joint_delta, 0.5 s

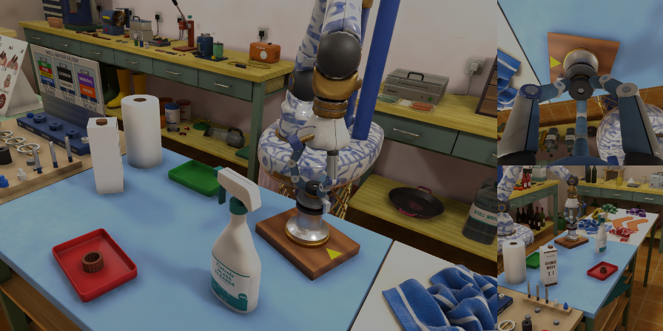R joints -46 19 -20 106 8 55 155, 431 215 147, 0 1 -100, -66 -75 -1, 31, tips 0 -23 145, 24 10 146, -17 13 145. Torso joints 440. Base. Camera 1020 429 502, -75 -48 -47, -56 82 6

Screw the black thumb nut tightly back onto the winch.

R500500500501502501504521t500488500i508508501m488506501 B500500500
